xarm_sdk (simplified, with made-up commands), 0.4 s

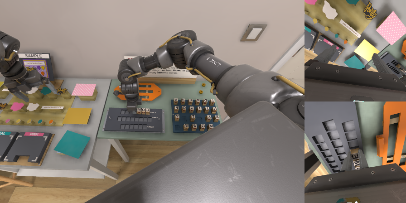R 521 -141 35, 0 0 -100, 87 -50 0, 20. L 701 236 205, 1 0 -100, -10 -100 0, 110. Base. Head -28 55. Camera 113 -34 717, 50 -27 -82, -47 -88 0
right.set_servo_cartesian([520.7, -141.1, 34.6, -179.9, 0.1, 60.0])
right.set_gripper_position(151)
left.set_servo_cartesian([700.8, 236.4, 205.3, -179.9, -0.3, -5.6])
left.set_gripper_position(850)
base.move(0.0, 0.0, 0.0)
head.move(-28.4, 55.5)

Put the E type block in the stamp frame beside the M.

right.set_servo_cartesian([520.8, -141.2, 34.5, -179.9, 0.0, 60.0])
right.set_gripper_position(252)
left.set_servo_cartesian([700.7, 236.1, 205.4, -179.9, -0.3, -5.6])
